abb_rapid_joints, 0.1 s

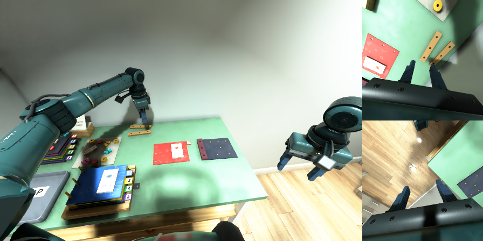R joints 100 55 -102 110 94 -84 64, 434 -240 939, 1 0 -100, 16 99 0, 68. L joints 78 43 -72 61 78 -95 -29, 577 357 907, -1 0 -100, 72 70 -1, 38. Torso joints 368. Base. Camera 112 25 1309, 76 22 -61, 28 -96 0
T_ROB_R: MoveAbsJ [100.4,54.8,-102.2,110.1,94.0,-84.4,63.8], vmax, fine, tool0;
T_ROB_R: g_MoveTo 67.9;
T_ROB_L: MoveAbsJ [78.0,42.5,-72.3,61.0,78.1,-94.6,-29.1], vmax, fine, tool0;
T_ROB_L: g_MoveTo 37.8;
Set_torso [367.5];
Set_base [0.0,0.0,0.0];

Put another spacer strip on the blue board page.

T_ROB_L: MoveAbsJ [75.2,44.7,-72.6,59.6,77.8,-91.2,-42.3], vmax, fine, tool0;
